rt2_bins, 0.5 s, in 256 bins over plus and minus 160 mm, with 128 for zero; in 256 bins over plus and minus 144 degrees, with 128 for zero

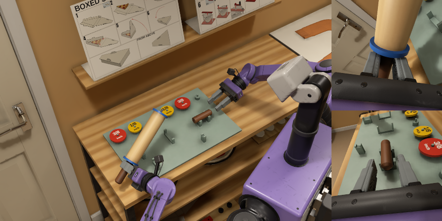R 505 -325 75, 32 88 -34, 94 -34 0, 42. L 586 154 110, 94 -19 -27, -33 -47 -82, 27. Base. Camera -110 776 1365, 43 -54 -73, -81 -59 -4

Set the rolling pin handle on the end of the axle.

0 131 142 112 128 128 128 140 128 128 128 128 128 128 209 128 128 128
